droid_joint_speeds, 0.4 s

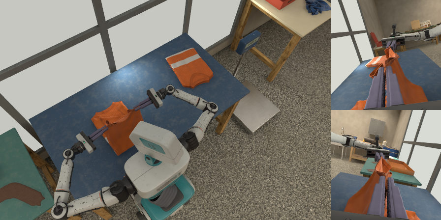R joints 48 67 -43 108 -25 53 -79, 436 -116 261, 8 100 -5, 99 -7 11, 5. L joints 66 73 -66 113 -13 45 -90, 431 108 256, 12 -99 -5, -99 -12 -11, 4. Torso joints 271. Base. Camera -302 250 1684, 38 -31 -87, -60 -80 3

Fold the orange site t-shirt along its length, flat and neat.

[0.06, -0.02, -0.01, -0.01, -0.01, 0.01, 0.11, 0.95, 0.05, -0.02, 0.00, -0.03, -0.01, 0.02, 0.11, 1.00, 0.000, 0.000, 0.000, 0.000]
